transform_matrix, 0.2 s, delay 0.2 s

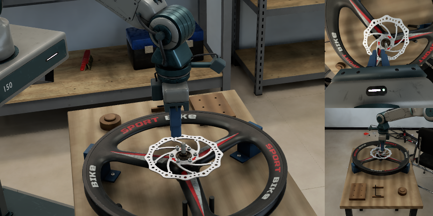R 697 -162 147, -1 1 -100, 49 -87 -1, 12. Camera 1099 -1018 745, -39 77 -50, 90 43 -5
matrix: 0.872 0.489 -0.007 0.697 0.489 -0.872 0.011 -0.162 -0.001 -0.013 -1.000 0.147; gripper: 0.012

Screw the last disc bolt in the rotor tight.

matrix: 0.998 0.057 -0.004 0.699 0.057 -0.998 0.005 -0.162 -0.003 -0.006 -1.000 0.135
